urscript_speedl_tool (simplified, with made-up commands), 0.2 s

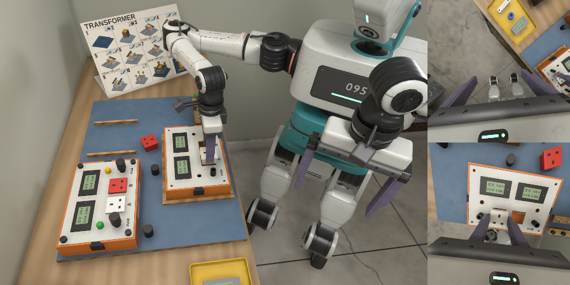R 9 662 603, 0 100 0, -14 0 99, 49. L 255 477 326, 0 100 0, -89 0 45, 128. Base. Camera 771, 3 72 70, 100 -4 0

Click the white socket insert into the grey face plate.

right: speedl(in_tool([0.009, 0.001, 0.032, 0.00, 0.00, 0.00]), a=5)
right: rq_move(180)
left: speedl(in_tool([0.000, 0.000, 0.000, 0.00, 0.00, 0.00]), a=5)
left: rq_move(0)
set_base([0.000, 0.000, 0.00])
